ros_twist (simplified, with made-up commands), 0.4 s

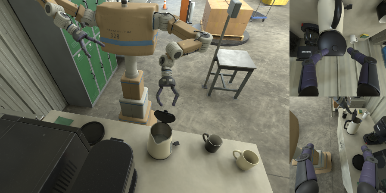R 333 -94 1377, 12 76 -64, 99 -13 3, 126, tips 0 -74 146, 0 74 147. L 515 363 1196, 75 15 -64, -20 98 0, 50, tips 0 34 146, 0 -33 146. Camera 1060 368 1780, -69 -17 -70, -21 98 -2

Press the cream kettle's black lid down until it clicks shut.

right_twist: {linear: {x: 0.001, y: 0.000, z: 0.000}, angular: {x: 0.00, y: 0.00, z: 0.00}}
right_gripper: {position: 0.126}
right_thumb: {thumb_x: 0.000, thumb_y: 0.000, thumb_z: 0.000}
right_index: {index_x: 0.000, index_y: 0.000, index_z: 0.000}
left_twist: {linear: {x: 0.138, y: -0.025, z: -0.029}, angular: {x: 0.00, y: 0.00, z: 0.00}}
left_gripper: {position: 0.050}
left_thumb: {thumb_x: 0.000, thumb_y: 0.000, thumb_z: 0.000}
left_index: {index_x: 0.000, index_y: 0.000, index_z: 0.000}
